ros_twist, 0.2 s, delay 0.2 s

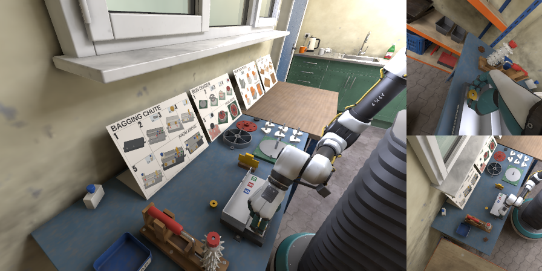R 429 -313 48, 0 0 -100, 100 -2 0, 19, tips 16 32 124, 24 66 125, 7 66 125, -10 40 58, -21 41 52. Base. Camera 798 -218 586, -59 -59 -55, -73 69 4

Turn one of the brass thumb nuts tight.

twist: {linear: {x: 0.002, y: 0.002, z: 0.000}, angular: {x: 0.00, y: -0.02, z: -0.07}}
gripper: {position: 0.005}
thumb: {thumb_x: 0.000, thumb_y: 0.000, thumb_z: 0.000}
index: {index_x: 0.002, index_y: 0.006, index_z: 0.002}
middle: {middle_x: 0.000, middle_y: 0.000, middle_z: 0.000}
ring: {ring_x: -0.002, ring_y: 0.004, ring_z: -0.005}
little: {little_x: 0.000, little_y: 0.000, little_z: 0.000}
cmd_vel: {linear: {x: 0.000, y: 0.000}, angular: {z: 0.00}}
